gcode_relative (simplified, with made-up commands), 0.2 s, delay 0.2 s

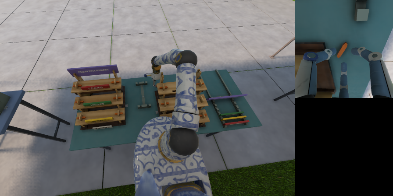R 607 -14 44, -4 -7 -100, 85 -52 1, 44, tips 0 -30 147, 26 15 146, -26 15 146. Base. Head -7 60. Camera 6 143 852, 49 -6 -87, -12 -99 0

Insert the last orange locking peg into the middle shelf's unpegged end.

G91 G1 X-0.2 Y0.1 Z-2.6 A0.0 B0.3 C0.5 S42.8
M100 (thumb) 0.0 2.4 -0.1
M100 (index) -1.0 0.0 -0.1
M100 (middle) 1.0 -0.6 0.0
